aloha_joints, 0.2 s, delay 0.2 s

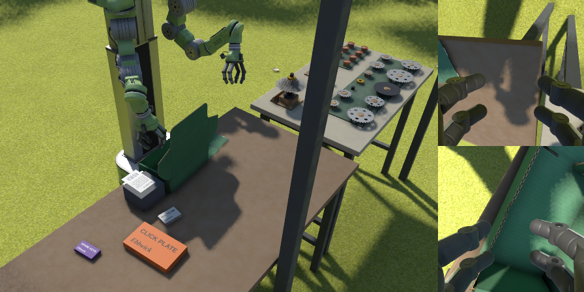R joints 36 17 70 27 73 -148 -4, 526 -458 907, 11 17 -98, 82 54 19, 38, tips 19 -27 147, 18 27 147, -18 28 147, -18 -27 147. L joints 4 -24 75 82 87 -150 -22, 488 127 929, 29 -36 -88, 12 93 -34, 52, tips 18 34 146, 18 -34 147, -18 -34 146, -18 34 146. Torso joints 617. Base. Camera 1592 -1349 2002, -49 60 -63, 77 64 1
[0.064, -0.425, 1.310, 1.433, 1.510, -2.622, -0.377, 0.41, 0.018, 0.034, 0.146, 0.018, -0.034, 0.147, -0.018, -0.034, 0.146, -0.018, 0.034, 0.146, 0.629, 0.293, 1.214, 0.466, 1.281, -2.590, -0.071, 0.30, 0.019, -0.027, 0.147, 0.018, 0.027, 0.147, -0.018, 0.028, 0.147, -0.018, -0.027, 0.147, 0.617, 0.000, 0.000, 0.000]

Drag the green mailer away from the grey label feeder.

[0.067, -0.426, 1.311, 1.432, 1.512, -2.623, -0.378, 0.41, 0.018, 0.034, 0.146, 0.018, -0.034, 0.147, -0.018, -0.033, 0.146, -0.018, 0.034, 0.146, 0.709, 0.513, 1.039, 0.320, 1.245, -2.529, -0.014, 0.29, 0.019, -0.026, 0.146, 0.018, 0.027, 0.146, -0.018, 0.027, 0.146, -0.018, -0.027, 0.146, 0.617, 0.000, 0.000, 0.000]
